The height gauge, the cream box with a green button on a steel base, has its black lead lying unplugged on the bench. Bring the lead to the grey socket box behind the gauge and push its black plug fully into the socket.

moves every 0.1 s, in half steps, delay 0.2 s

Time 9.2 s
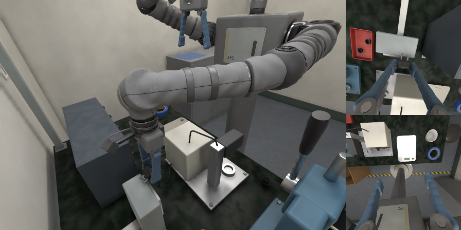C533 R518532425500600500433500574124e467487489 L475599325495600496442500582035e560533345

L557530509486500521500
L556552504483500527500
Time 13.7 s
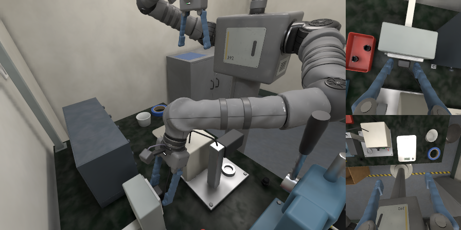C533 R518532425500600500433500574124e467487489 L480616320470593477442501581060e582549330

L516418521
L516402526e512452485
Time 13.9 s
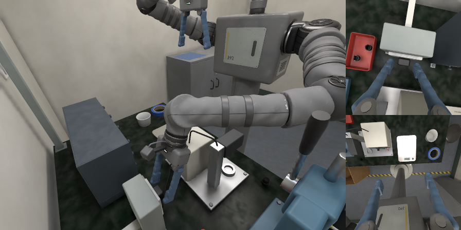C533 R518532425500600500433500574124e467487489 L481613321470592477441501581060e583548329

L516394526
L513398525
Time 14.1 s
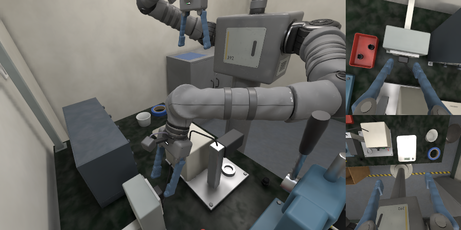C533 R518532425500600500433500574124e467487489 L482606322469592477442501581060e584545328

L510418519
L507440514
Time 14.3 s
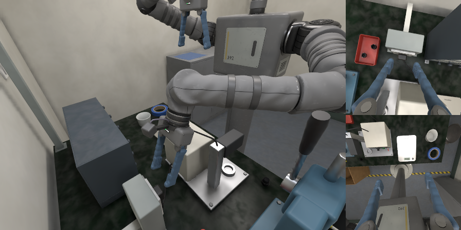C533 R518532425500600500433500574124e467487489 L483598324469592477441501581060e585540327

L505466509
hold
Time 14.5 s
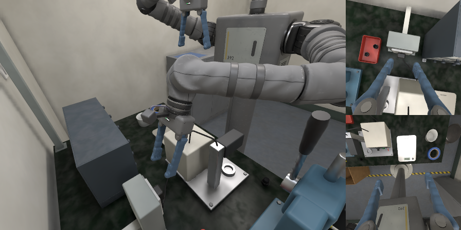C533 R518532425500600500433500574124e467487489 L484591326469592477442501581060e586536326

hold
hold
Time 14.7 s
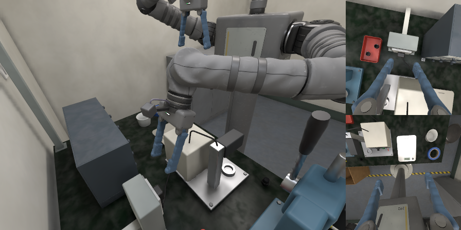C533 R518532425500600500433500574124e467487489 L484589327470592477442501581060e586534326

L500500500
hold
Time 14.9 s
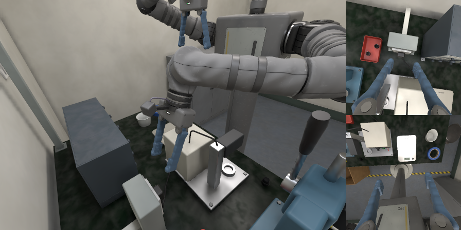C533 R518532425500600500433500574124e467487489 L484588327470593477442501581060e586534326

hold
hold
